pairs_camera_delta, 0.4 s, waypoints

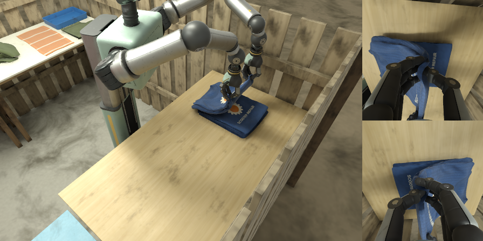R 249 -122 1289, 1 70 72, -77 -46 45, 0, tips 0 -2 141, 23 -6 140, 0 15 149, -23 5 145. L 384 -240 1396, 3 69 72, 76 45 -46, 4, tips 0 8 142, 23 -5 144, 0 -14 147, -23 -6 144. Base. Camera 1056, -2 -69 -72

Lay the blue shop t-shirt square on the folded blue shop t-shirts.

R: position x=+69 y=+96 z=+24 rotation rx=+0.5 ry=+0.1 rz=-0.2 thumb thumb_x=+0 thumb_y=+20 thumb_z=-13 index index_x=+0 index_y=-1 index_z=+0 middle middle_x=+0 middle_y=-25 middle_z=-11 ring ring_x=+0 ring_y=-13 ring_z=-7 | L: position x=+70 y=+95 z=+22 rotation rx=-0.1 ry=+0.0 rz=-0.1 grip=-4 thumb thumb_x=+0 thumb_y=-23 thumb_z=-14 index index_x=+0 index_y=+9 index_z=-5 middle middle_x=+0 middle_y=+19 middle_z=-8 ring ring_x=+0 ring_y=+11 ring_z=-5 | base forward=+0 left=+0 turn_left=+0.0
